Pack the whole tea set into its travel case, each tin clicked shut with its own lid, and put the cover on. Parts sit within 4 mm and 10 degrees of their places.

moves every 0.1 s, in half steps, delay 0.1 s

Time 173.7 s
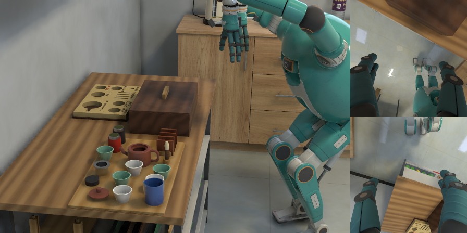C523 R572674863500600501526500404126t500425646i512574647m488574647e556629934 L550651751501600500474500596126t500575645i512426647m488426647e619614733

hold
B501501500
B502502501
B504505502
B507508502
B510510502
B512512503
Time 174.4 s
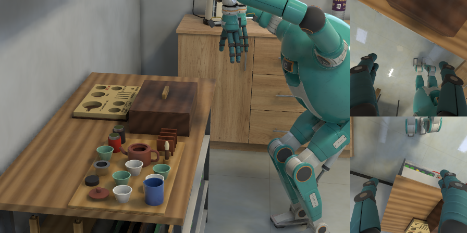C523 R571674859500600501527500404126t500425646i512574647m488574647e554629929 L549650747500600500473500596126t500575645i512426647m488426647e618614729

B514515505
B516517505
B519519506
B520521506
B522523507
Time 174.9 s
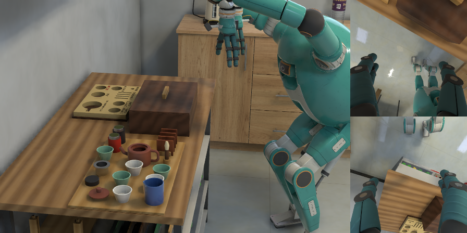C523 R565674848500600501528500404126t500425646i512574647m488574647e547629919 L546651735500600500471500596126t500575645i512426647m488426647e615614719

B524525507
B526527508
B528530509
B530531509
B531532509
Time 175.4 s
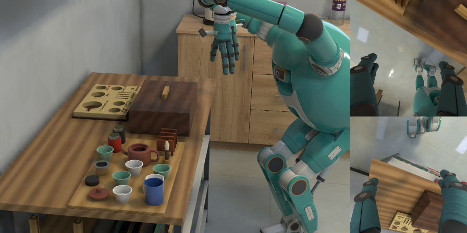C523 R556674828500600500531500405126t500425646i512574647m488574647e536629898 L540650715500600500469500595126t500575645i512426647m488426647e610614700

B532534510
B533535510
B534536511
B534537511
B535538511
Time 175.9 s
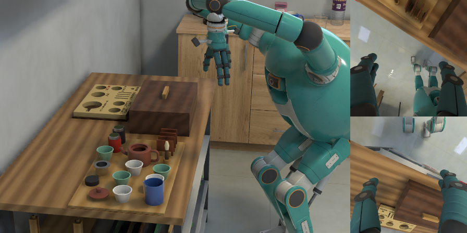C523 R545674800500600501535500406126t500425646i512574647m488574647e522629870 L533651687500600500465500594126t500575645i512426647m488426647e603614675

B536538511
B537539511
B538540512
B538540512
B538540512
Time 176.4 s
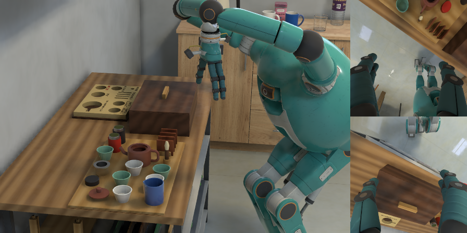C523 R534674769500600501539500408126t500425646i512574647m488574647e508629837 L527651655501600500461500592126t500575645i512426647m488426647e598614647

B538540511
B538539511
B538540512
B536539512
B535538511
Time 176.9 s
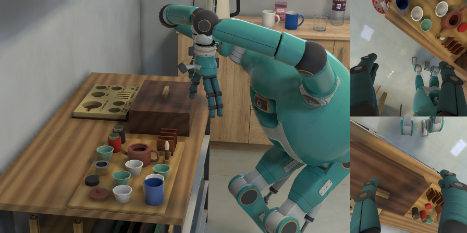C523 R523674733500600501543500410126t500425646i512574647m488574647e493629796 L521651618501600500456500590126t500575645i512426647m488426647e592614611

B535537511
B535536511
B534536510
B532534510
B531533510
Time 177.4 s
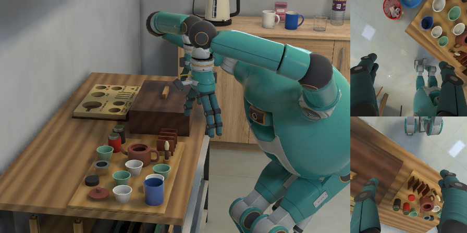C523 R515674702500600501547501412126t500425646i512574647m488574647e483629765 L518651588501600500453500588126t500575645i512426647m488426647e589614584

B530531509
B529530508
B527528508
B524526508
B523524507
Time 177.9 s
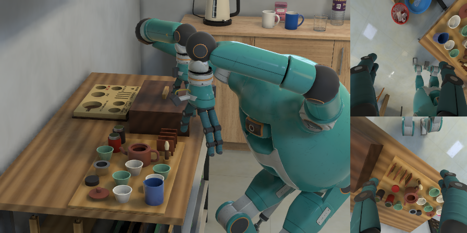C523 R509674677500600501550501413126t500425646i512574647m488574647e475629740 L517651563501600500450500587126t500575645i512426647m488426647e588614562

B521522506
B519520506
B517518506
B515516505
B512513504
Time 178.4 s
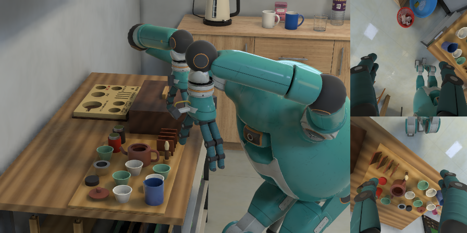C523 R506674661500600501552501415126t500425646i512574647m488574647e471629725 L516651548501600500448500585126t500575645i512426647m488426647e587614550

B510510503
B508508502
B506506501
B503504501
hold
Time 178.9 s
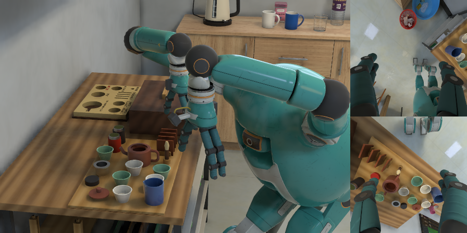C523 R505674653500600501553501415126t500425646i512574647m488574647e469629716 L516651539501600500447500585126t500575645i512426647m488426647e587614542

hold
hold
hold
hold
hold
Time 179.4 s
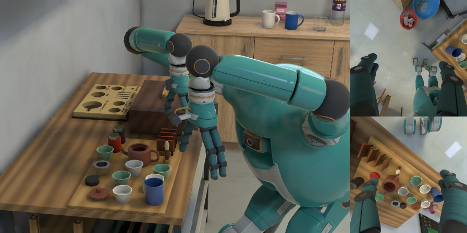C523 R505674653500600501553500415126t500425646i512574647m488574647e469629716 L516651539501600500447500585126t500575645i512426647m488426647e587614542

hold
R488500498t500506500i500494500m500494500
R473500496t500512500i500488500m500488500
R454500493t500511500i500489500m500489500
R438500492t500509499i500490499m500490499
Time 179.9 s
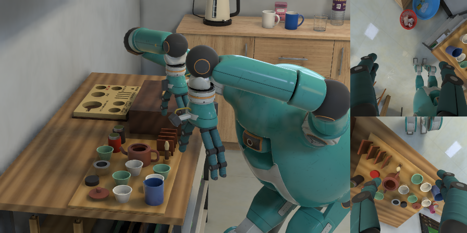C523 R499674652500600501553500415110t500436646i512563647m488563647e469631717 L516651539501600500447500585126t500575645i512426647m488426647e587614542

R423502489t500507500i500489500m500489500
R411502487t500506500i500489500m500489500
R406504485t500506500i500488500m500488500e497512505
R406508485t500507500i500496500m500496500
R408512485t500507500i500496500m500496500
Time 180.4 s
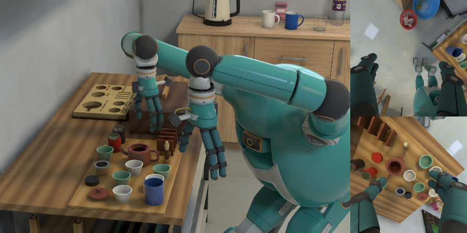C523 R478674648501600501553500415087t500445646i512549647m488549647e468634719 L516651539501600500447500585126t500575645i512426647m488426647e587614542

R408518485t500508500i500497500m500497500
R409526487t500507501i500490500m500490500
R415534488t500499500i500498500m500498500
R427544488t500500499i500498500m500498500e494518487
R441552490t500501499i500503500m500503500e494520491
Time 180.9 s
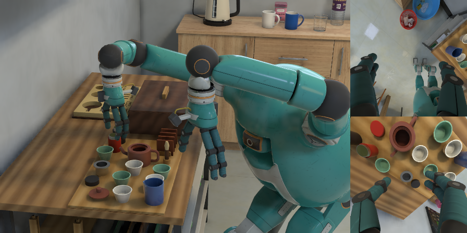C523 R454681644501600501553500415074t500452646i512543647m488543647e466640715 L516651539501600500447500585126t500575645i512426647m488426647e587614542

R463552494e495520497
R481548497
R491534497
R498520498
R502510500
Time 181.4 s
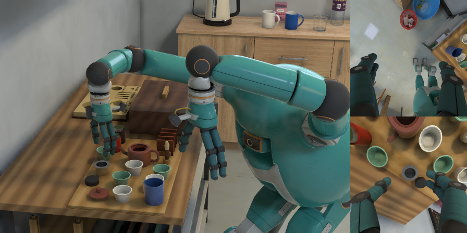C523 R446693643501600500553500415074t500454645i512545647m488545647e464645714 L516651539501600500447500585126t500575645i512426647m488426647e587614542

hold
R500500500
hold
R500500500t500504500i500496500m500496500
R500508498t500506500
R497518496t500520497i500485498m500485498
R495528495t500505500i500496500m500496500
